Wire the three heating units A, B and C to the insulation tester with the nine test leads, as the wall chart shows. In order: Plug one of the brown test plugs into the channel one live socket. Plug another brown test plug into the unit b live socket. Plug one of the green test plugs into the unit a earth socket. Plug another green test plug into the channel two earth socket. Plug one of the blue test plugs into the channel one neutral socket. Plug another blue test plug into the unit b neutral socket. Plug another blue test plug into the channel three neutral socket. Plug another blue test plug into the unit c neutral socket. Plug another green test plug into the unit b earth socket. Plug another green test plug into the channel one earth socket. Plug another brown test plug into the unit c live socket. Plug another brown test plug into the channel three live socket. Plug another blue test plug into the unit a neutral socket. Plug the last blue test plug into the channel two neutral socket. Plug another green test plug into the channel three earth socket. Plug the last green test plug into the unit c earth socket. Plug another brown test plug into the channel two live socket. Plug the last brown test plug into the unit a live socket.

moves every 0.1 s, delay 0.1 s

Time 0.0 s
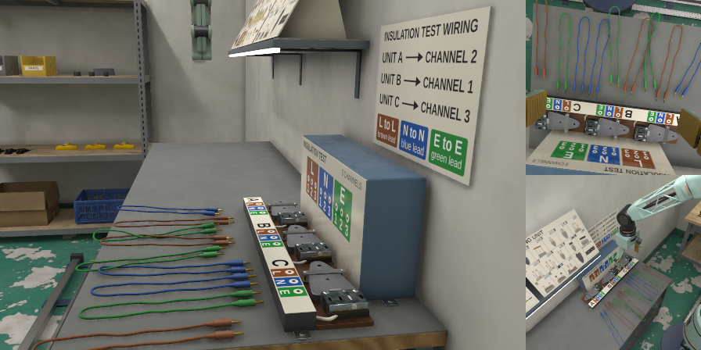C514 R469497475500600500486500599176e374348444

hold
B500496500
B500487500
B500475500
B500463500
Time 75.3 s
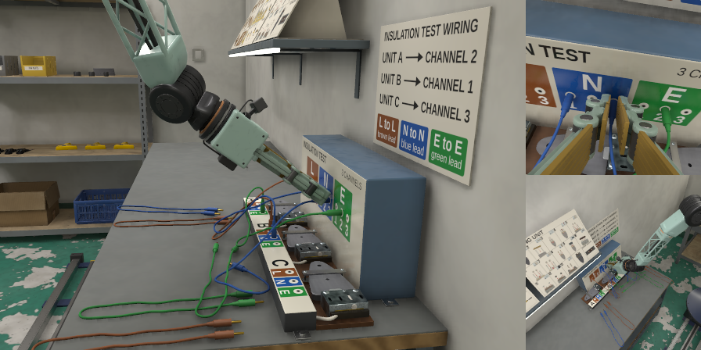C514 R526562475580559513515500401010e420416407

hold
hold
R502500500501500498510
hold
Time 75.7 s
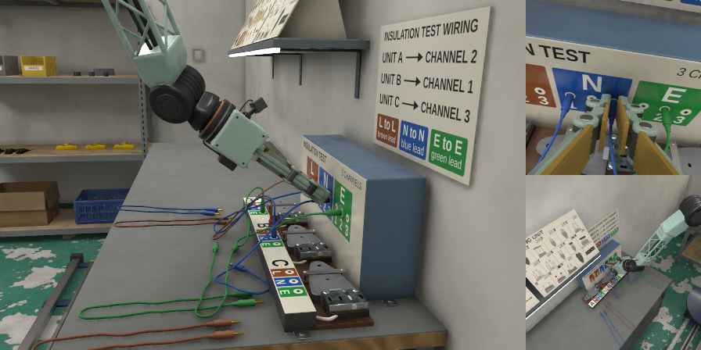C514 R526562475580559512515500401010e420416407

hold
R501500500
hold
hold
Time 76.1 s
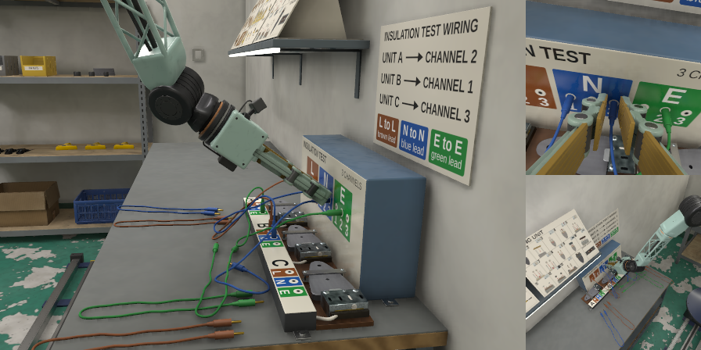C514 R526562475581558513515500401020e420417408

R497496499
R490489498
R479481497
R469475496
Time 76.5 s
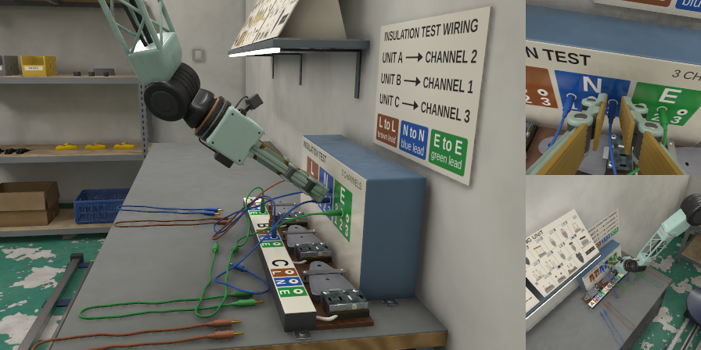C514 R523559474581558513515501401021e419415407

R460474494500502501500
R453475492501503503500
R456481491508510508500
R468491489519521515500
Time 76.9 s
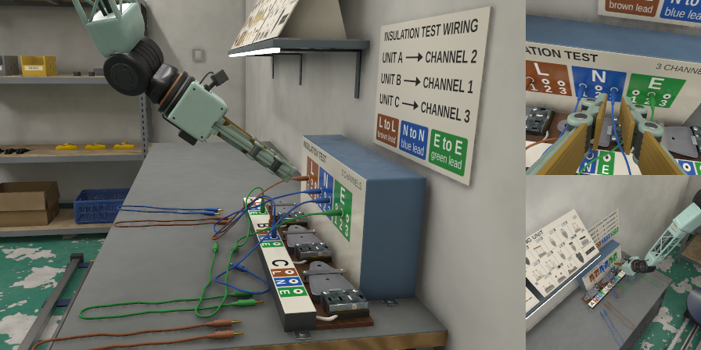C514 R505548472579559513513504401021e407402404

R481501488526529521500
R490508487528532523500
R494510488529534522500
R494512489529536522500
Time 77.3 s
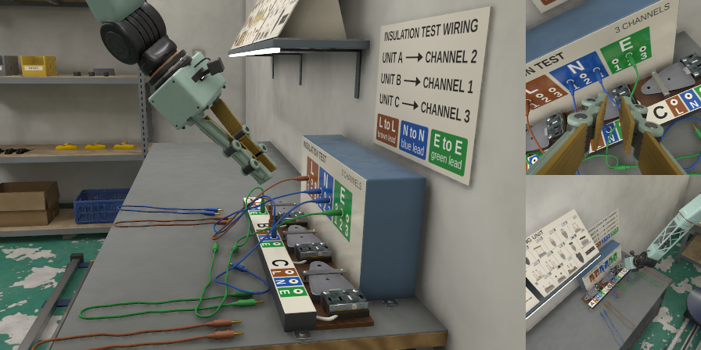C514 R497548466565576509466539415021e404393397

R493511489528538521500
R492510490526540519500
R491510491524542518500
R491509491522543518500
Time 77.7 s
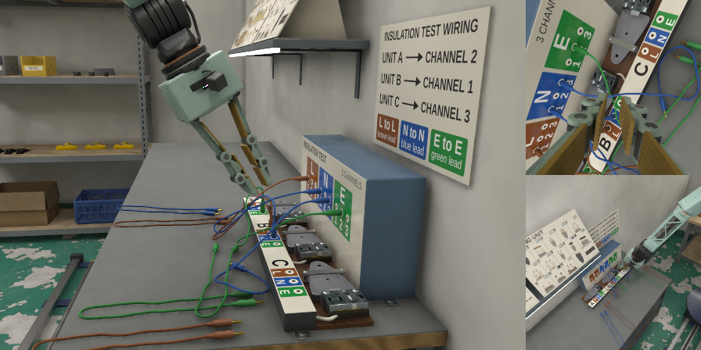C514 R494553462547588510417548470021e410390390

R491509491520544518500
R490509491518544518500
R490510492517545519500
R491509493517545519500
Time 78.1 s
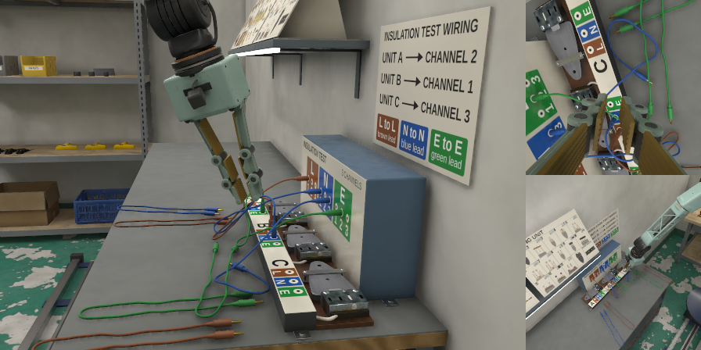C514 R490557458531595511412524541021e414390386

R492509493515545519500
R491509493513546521500
R493510495511545523500
R495510495509544525500
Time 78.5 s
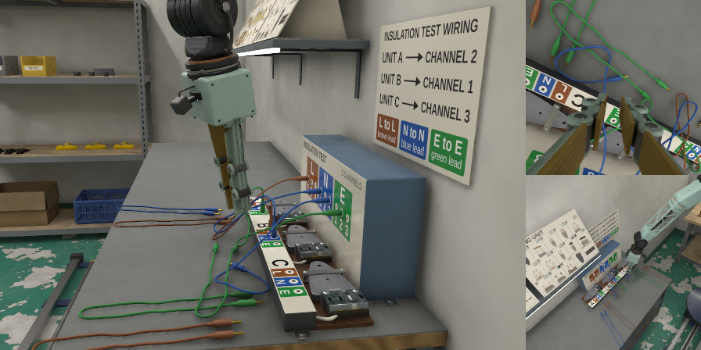C514 R486561455513598517459490591021e421391382

R496511495507541527500
R497512495505539530500
R499513495505537533500
R501514494506535535500
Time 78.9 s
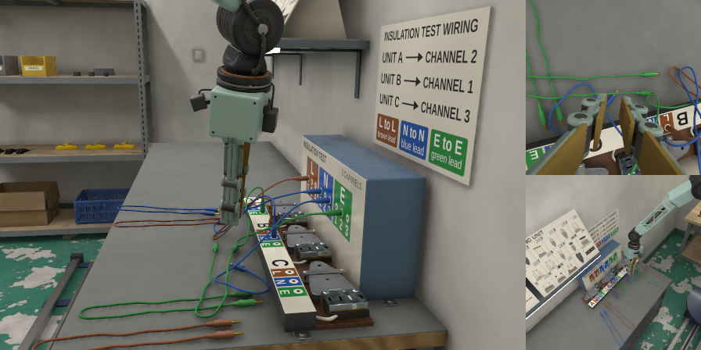C514 R484565453486596525526480594021e433397378

R504518497505530533500
R509526504505522530500
R511530509504512522500
R512527510503504511500
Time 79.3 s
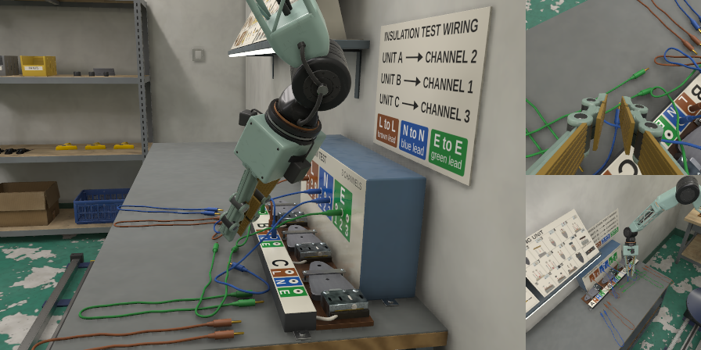C514 R487574453459582539566497575021e454415373

R508517508502499503500
hold
hold
hold
